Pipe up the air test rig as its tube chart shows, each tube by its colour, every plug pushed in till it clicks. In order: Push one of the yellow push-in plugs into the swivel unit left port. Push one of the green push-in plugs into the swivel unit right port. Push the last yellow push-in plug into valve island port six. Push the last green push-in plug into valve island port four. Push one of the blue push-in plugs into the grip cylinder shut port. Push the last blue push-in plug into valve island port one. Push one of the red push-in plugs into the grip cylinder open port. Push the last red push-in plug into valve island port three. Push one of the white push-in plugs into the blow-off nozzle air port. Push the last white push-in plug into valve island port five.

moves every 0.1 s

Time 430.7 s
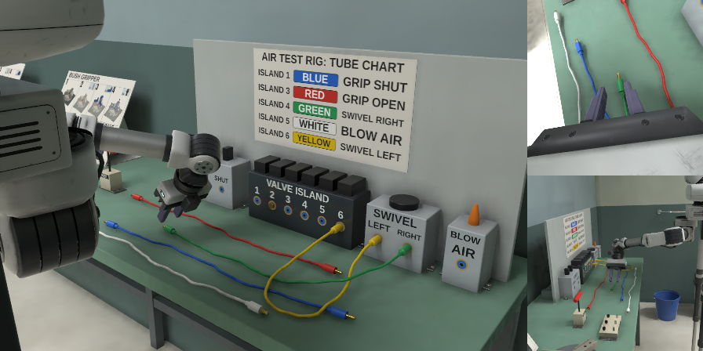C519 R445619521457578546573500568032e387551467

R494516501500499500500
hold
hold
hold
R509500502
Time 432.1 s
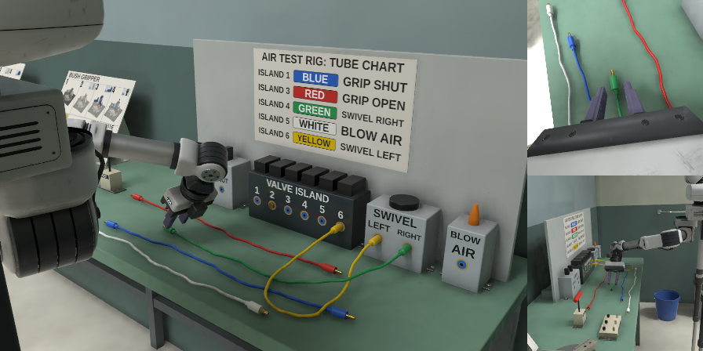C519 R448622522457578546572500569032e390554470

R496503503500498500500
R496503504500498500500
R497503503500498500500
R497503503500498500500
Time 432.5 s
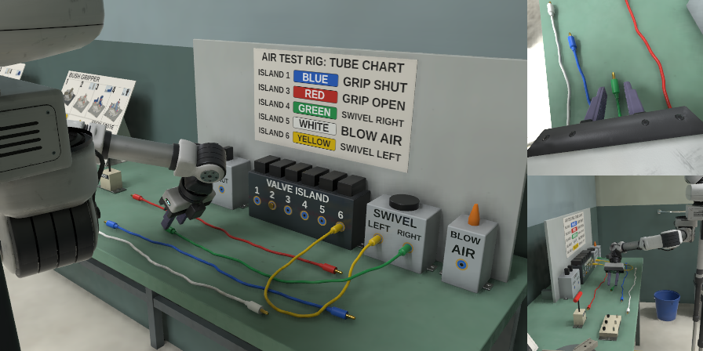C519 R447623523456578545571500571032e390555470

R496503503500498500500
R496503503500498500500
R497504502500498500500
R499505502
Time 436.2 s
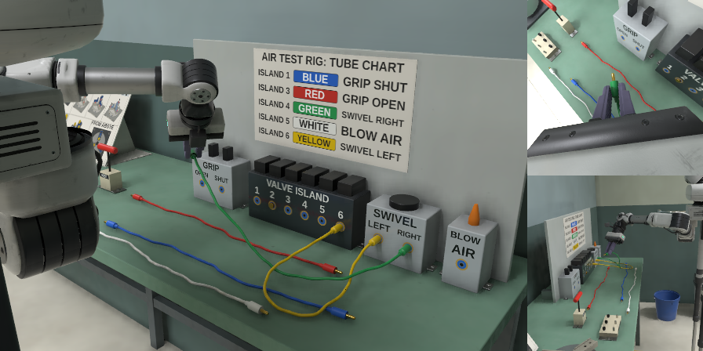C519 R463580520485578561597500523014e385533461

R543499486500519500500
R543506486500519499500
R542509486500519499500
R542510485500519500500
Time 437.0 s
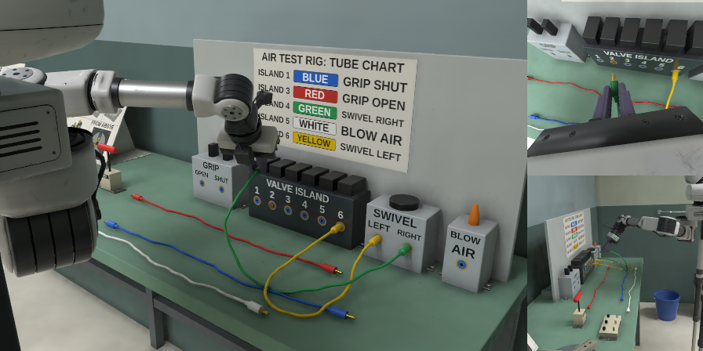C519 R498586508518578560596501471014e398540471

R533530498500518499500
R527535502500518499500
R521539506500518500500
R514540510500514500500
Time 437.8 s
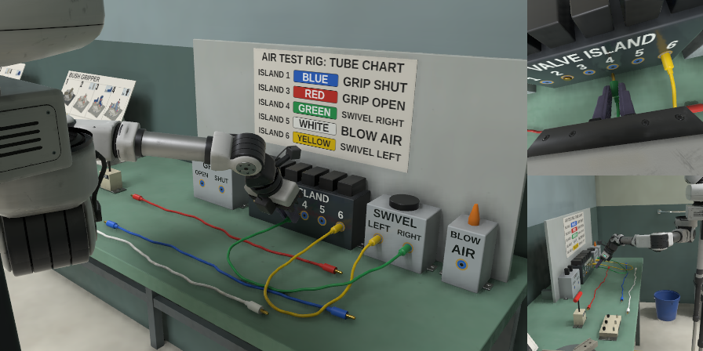C519 R516616512540578548577500436014e404559476

hold
hold
hold
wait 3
R501500500
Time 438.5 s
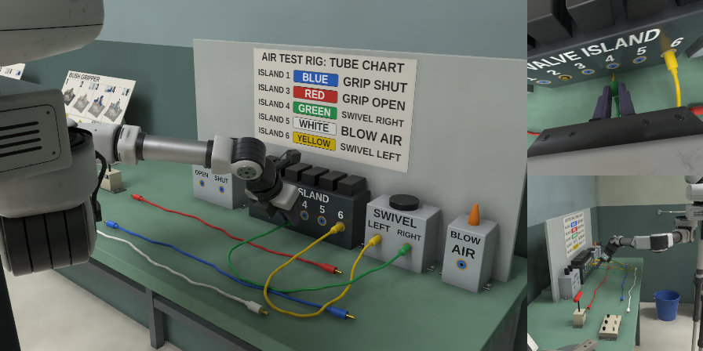C519 R516617512540578548577500436014e404560476

R503500502
R505500503500501500500
R506499502
R505499503501500499500
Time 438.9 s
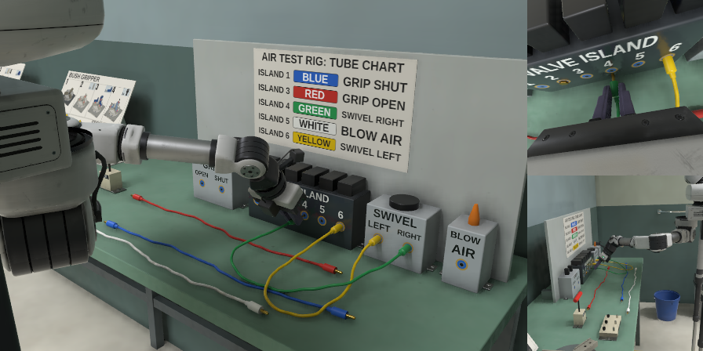C519 R518617513540578548577500436014e405560477

R504500504
R503500504500500500500
R503500504
R504500504
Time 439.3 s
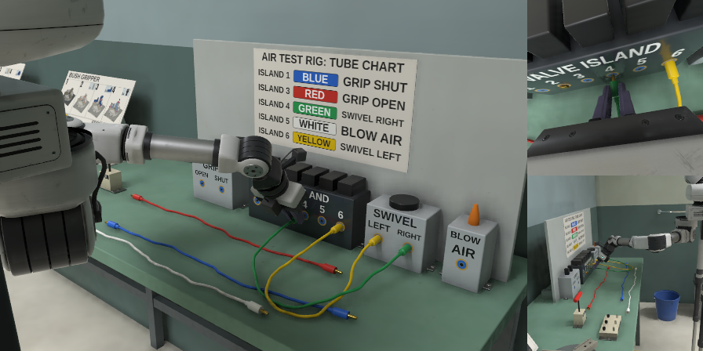C519 R519617515540578548577500436014e407561477

R505499505
R505499505e503496501
R505499505
R505499505
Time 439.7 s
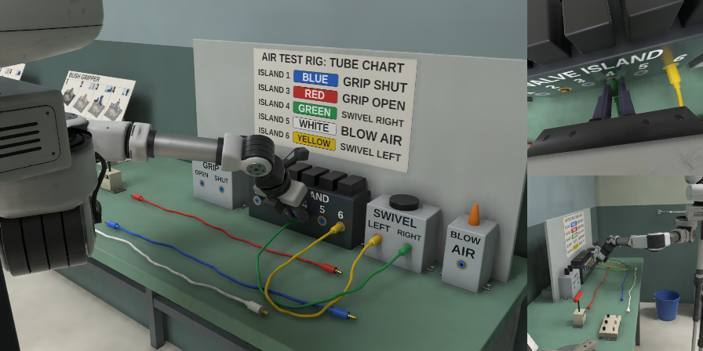C519 R520617517540578548577500436014e409559478

R506499506
R507499508
R508499509
R505499506
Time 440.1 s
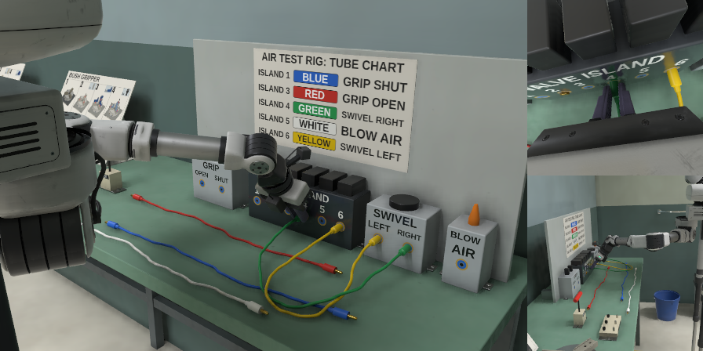C519 R521617518539579547577500436014e410559478

R504499504
R502499502
R501499500
R499499498
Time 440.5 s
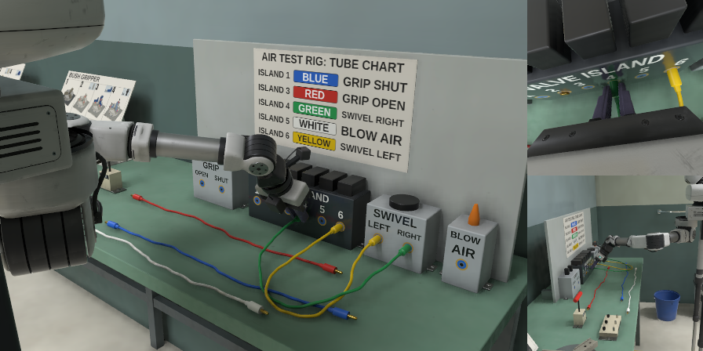C519 R521617518540578548577500436014e410560478

hold
R499499497
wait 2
R500499500500500500500
hold
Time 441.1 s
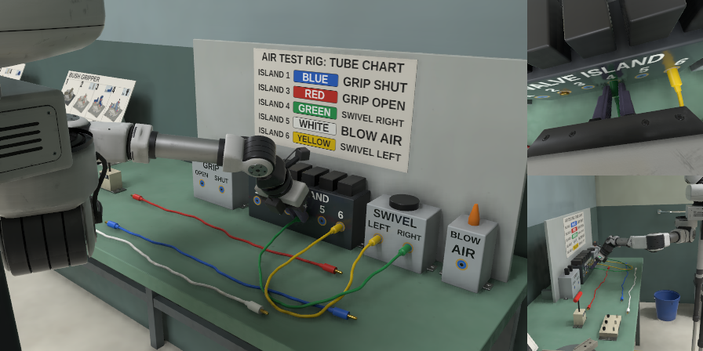C519 R521617518540577549577500436014e409560478

hold
hold
R500500499500500500518
hold
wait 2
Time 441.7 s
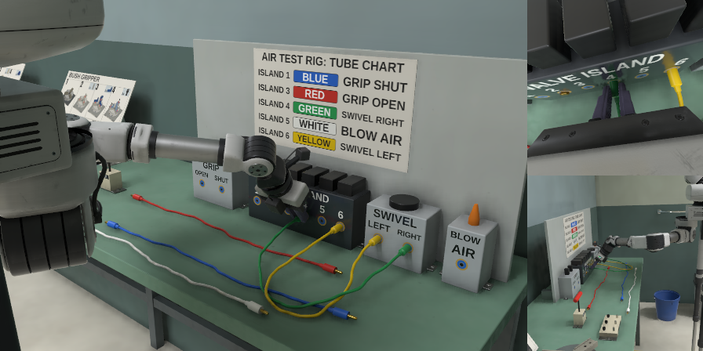C519 R521617517540577549577500436020e409560478

R499499500
hold
R498495498
R493483491
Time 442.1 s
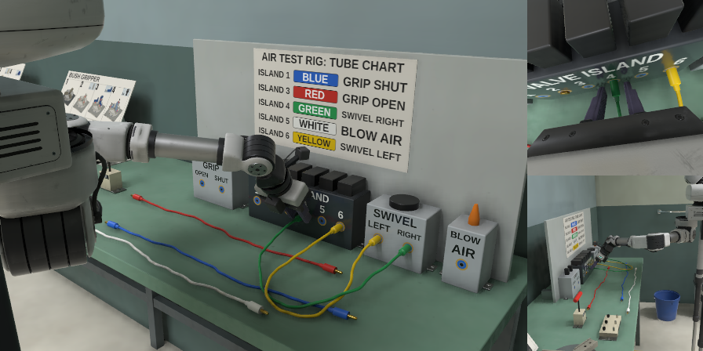C519 R521617517540577549577500436032e409560478

R486472486500499500500
R478468486500496500500
R471472491500492500500
R463482498499486500500
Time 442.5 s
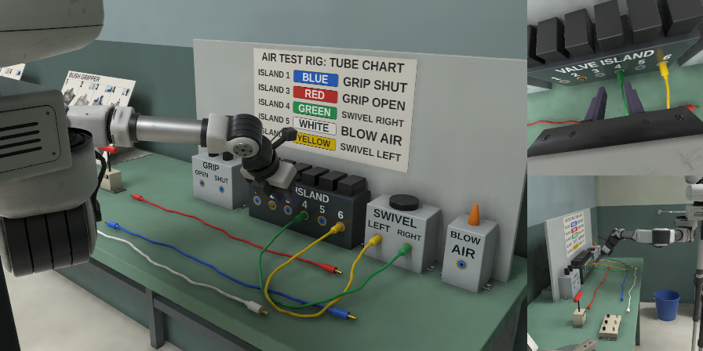C519 R512604512537577552581500441032e400552474

R457492503499482500500
R455498506500481500500
R455499508500481500500e480494488
R455499508500481500500e482494488
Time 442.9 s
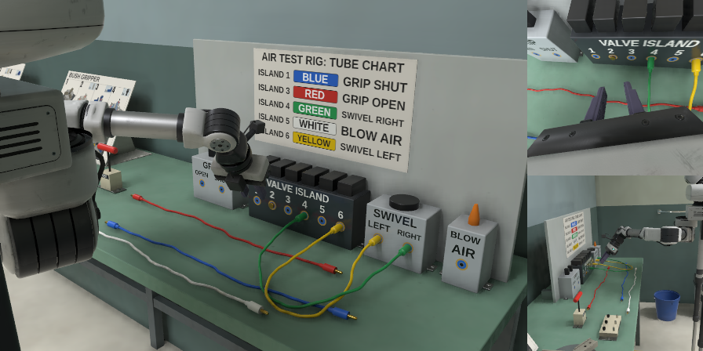C519 R495602513525577558592500462032e391549469

R455500507500481500500e483495488
R455500507500481500500
R455500508500481500500
R455500508500481501500
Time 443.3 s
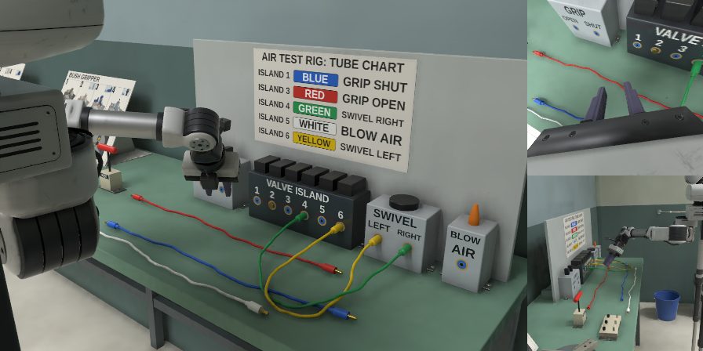C519 R476601517507577563599499490032e382548463

R455500507500481501500
R455499507500481500500
R455499507500481500500
R455500508500480501500
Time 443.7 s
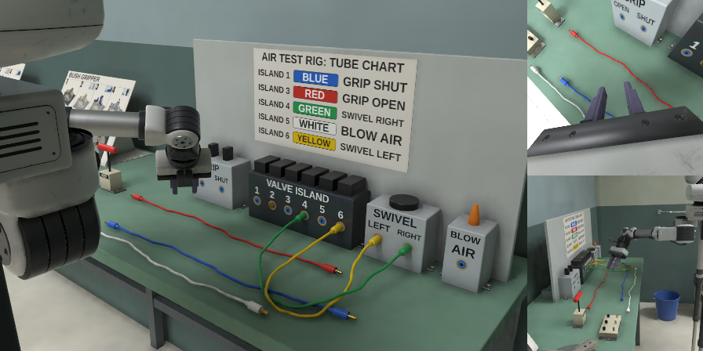C519 R453601520487577562598499522032e376548458

R455500508500480501500
R454500507501481500500
R455501507501481500500
R455504507500481500500
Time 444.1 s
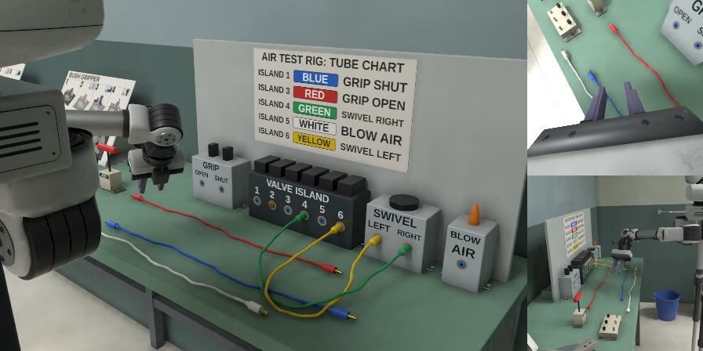C519 R434601524469577556587499549032e371548453

R457510507500481501500
R461518506500481501500
R465526505500482500500
R472533505500483500500
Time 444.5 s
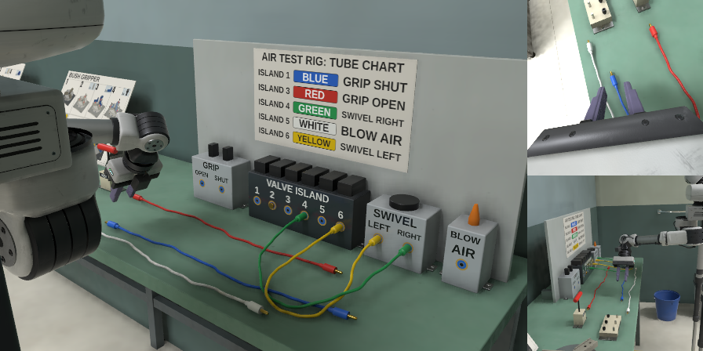C519 R417609526455577545570500571032e368552452

R478534504500486501500
R486530502500493501500
R492522501
R497511500501500500500
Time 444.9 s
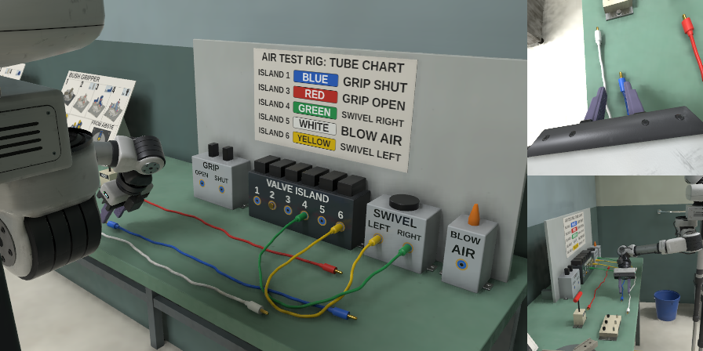C519 R410621528449577538560500580032e369559453

hold
R500500500500500500500
hold
R503500502
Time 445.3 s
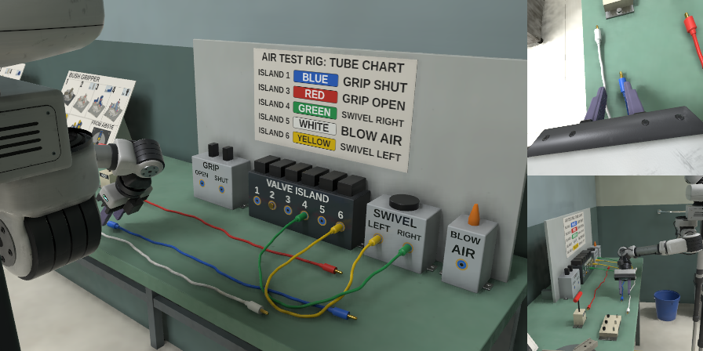C519 R409622528449577539560500580032e369559453

R510500505
R513501507
hold
R502500501
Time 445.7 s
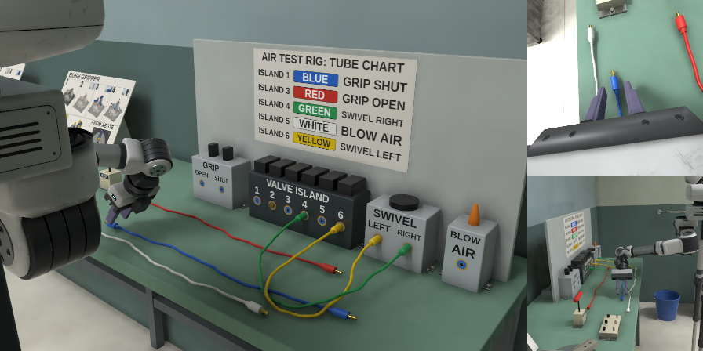C519 R413623530449577538560500580032e372560456

hold
hold
R499501501499499500500
R498502502
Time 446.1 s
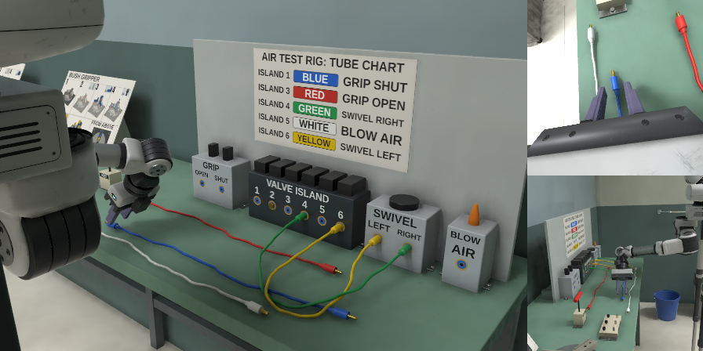C519 R413622530449577538560500580032e372560456

R497503503500498500500
R496503503
R496503502500498500500
R496503502500497500500
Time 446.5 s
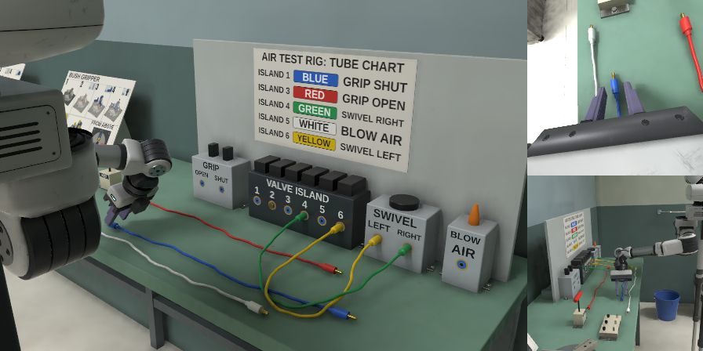C519 R412624531447577536557500582032e372560457

R496503503
R496503503500498500500
R497504502
R499505501
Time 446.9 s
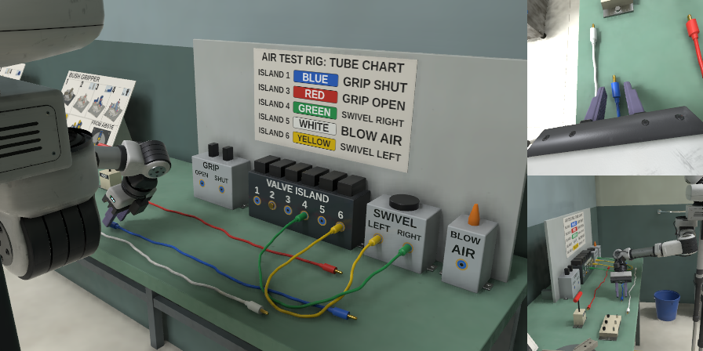C519 R410625532446577535555501584032e373561457

R500506500
R500506500
R500506500
R500505500
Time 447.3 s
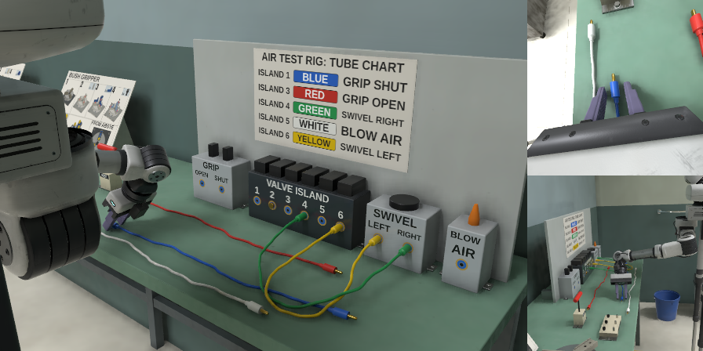C519 R410628532446577535555500584031e373563457

R500500500
hold
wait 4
R500500500500500500468
hold
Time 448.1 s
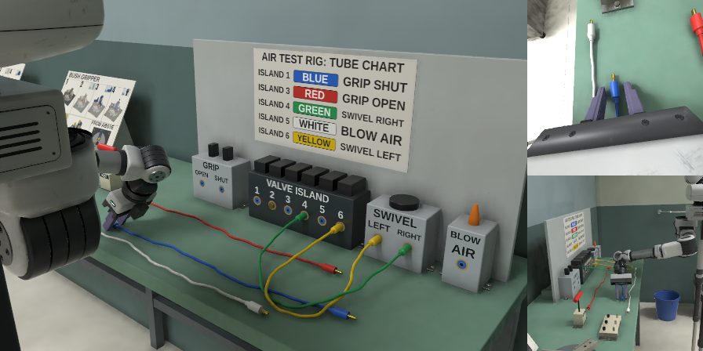C519 R410628532446577535555500584032e373563457

hold
hold
hold
hold
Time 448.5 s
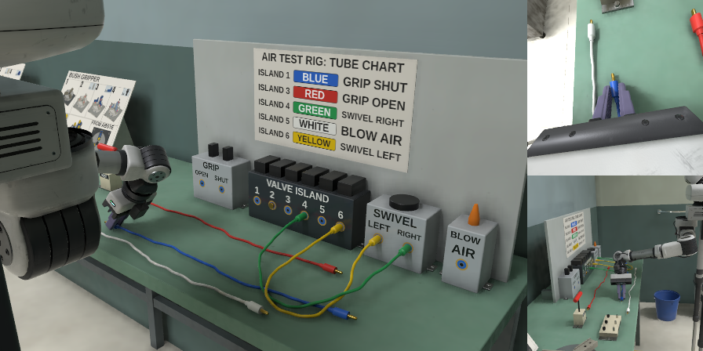C519 R410628532446577535555500584013e373563457

hold
hold
R507494501
R514488502
R517486503500503500500
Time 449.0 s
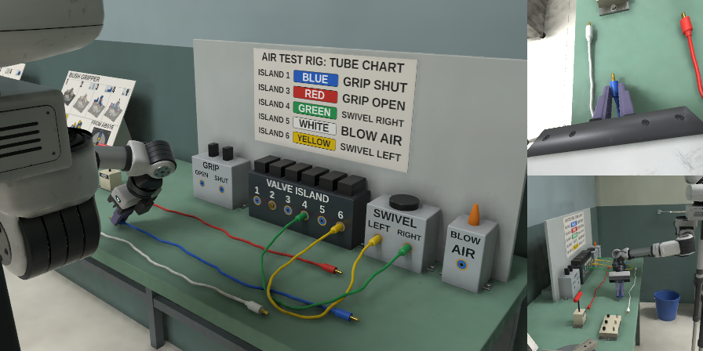C519 R414624533447577535555500583013e374562459

R515486503500506500500
R515486502500512500500
R516486502500517500500
R516487503500519500500
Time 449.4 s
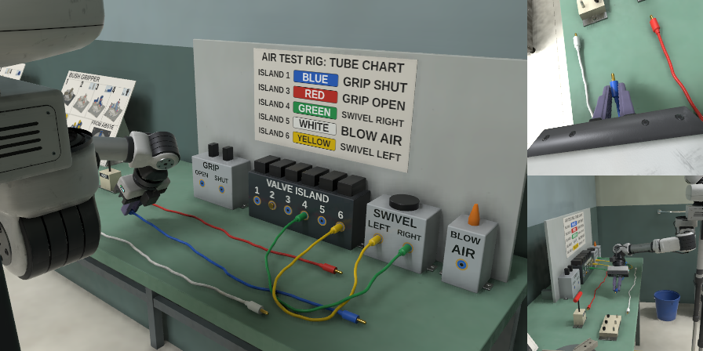C519 R421618534454577545571501571013e374558458

R516487503500519500500
R516487503500519499500
R517488503500519499500
R517489504500519500500
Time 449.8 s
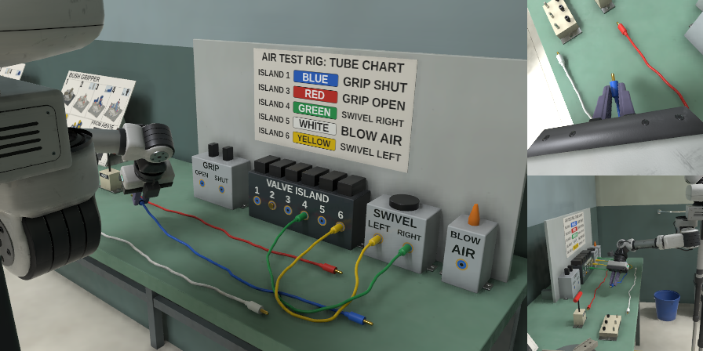C519 R428613535469577556588500548013e371554455

R518490505500519500500
R518491505500518500500
R518491505500518500500
R519493505500519499500
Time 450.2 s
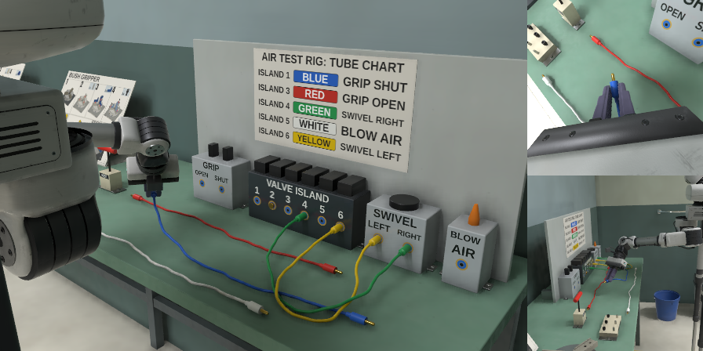C519 R436609537486577563598500521013e369552453

R519495506500519499500
R519496507500519500500
R519498508500519500500
R519500508500519500500
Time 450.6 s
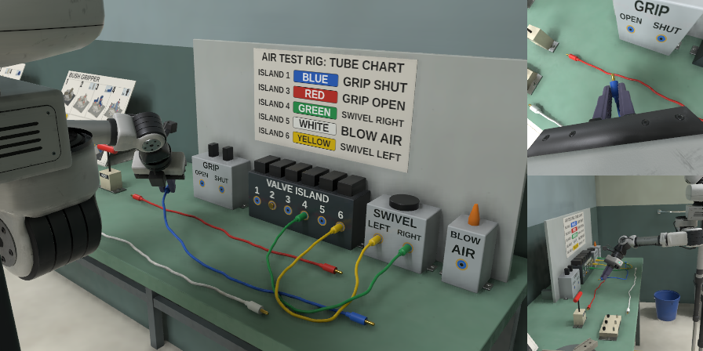C519 R444608540504577564600500493013e368552452

R518502509500519500500
R518504509500519499500
R518505510500519499500
R517505510500519500500
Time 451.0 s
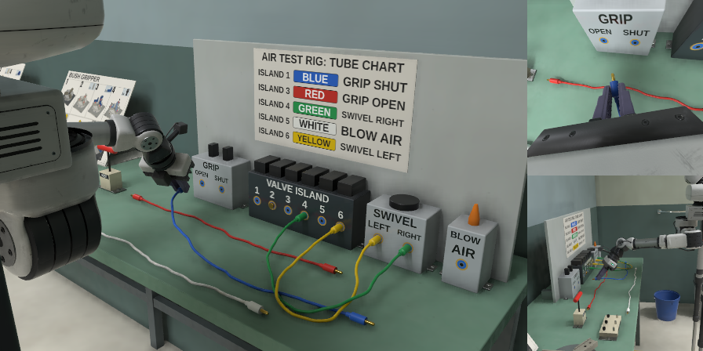C519 R451609544521577561595500468013e369554453

R517506511500519500500
R516507511500519500500
R515508512500518500500
R514509512500513500500e510507510
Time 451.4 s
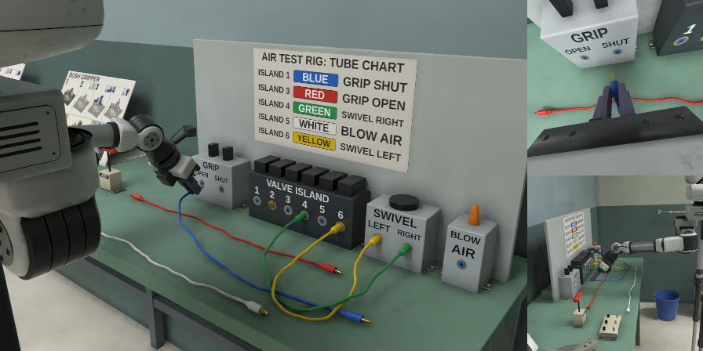C519 R459613550538577552581500441013e372558456

R513510512500508500500
R512510512500504500500
R510509511
R506506506
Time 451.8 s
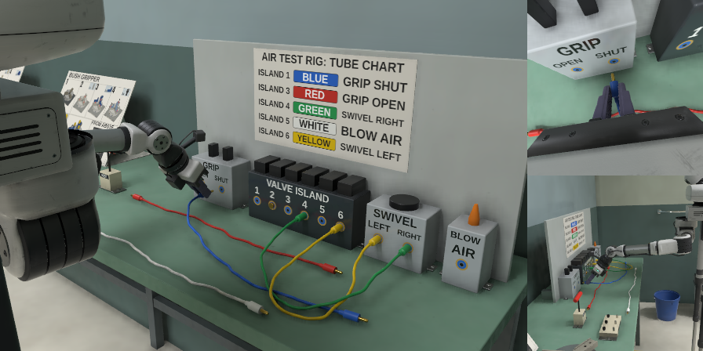C519 R464616554541577549577499437013e377561461

R501502502501500500500
hold
R500499500
hold
hold
